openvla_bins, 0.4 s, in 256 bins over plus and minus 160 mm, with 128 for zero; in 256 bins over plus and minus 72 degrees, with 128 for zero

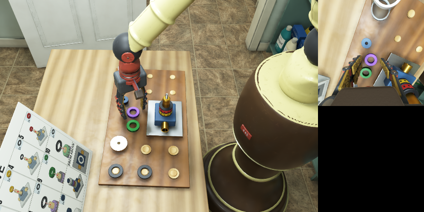R -91 6 1011, -2 60 80, 91 -33 27, 62. Camera 864, 4 -60 -80

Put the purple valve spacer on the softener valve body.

128 133 135 127 128 128 67
